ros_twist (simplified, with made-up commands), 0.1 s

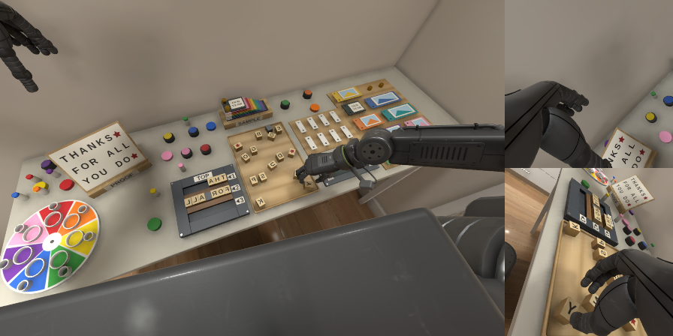R 319 -240 59, 1 1 -100, 32 95 1, 32, tips 12 17 104, 20 62 105, 5 62 105, -8 34 55, -18 32 50. L 481 258 394, 0 0 -100, -100 0 0, 81, tips 13 10 103, 18 -89 104, 3 -90 105, -11 -90 102, -24 -88 86. Base. Head -13 61. Camera 115 -15 590, 47 -10 -88, -22 -98 0

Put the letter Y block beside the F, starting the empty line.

right_twist: {linear: {x: 0.000, y: -0.011, z: -0.024}, angular: {x: -0.02, y: 0.00, z: 0.04}}
right_gripper: {position: 0.032}
right_thumb: {thumb_x: 0.000, thumb_y: 0.000, thumb_z: 0.000}
right_index: {index_x: 0.000, index_y: 0.000, index_z: 0.000}
right_middle: {middle_x: 0.000, middle_y: 0.000, middle_z: 0.000}
right_ring: {ring_x: 0.000, ring_y: 0.000, ring_z: 0.000}
right_little: {little_x: 0.000, little_y: 0.000, little_z: 0.000}
left_twist: {linear: {x: 0.003, y: 0.001, z: -0.002}, angular: {x: 0.00, y: 0.00, z: 0.00}}
left_gripper: {position: 0.081}
left_thumb: {thumb_x: 0.000, thumb_y: 0.000, thumb_z: 0.000}
left_index: {index_x: 0.000, index_y: 0.000, index_z: 0.000}
left_middle: {middle_x: 0.000, middle_y: 0.000, middle_z: 0.000}
left_ring: {ring_x: 0.000, ring_y: 0.000, ring_z: 0.000}
left_little: {little_x: 0.000, little_y: 0.000, little_z: 0.000}
cmd_vel: {linear: {x: 0.000, y: 0.000}, angular: {z: 0.00}}
head: {pan: 0.00, tilt: 0.00}
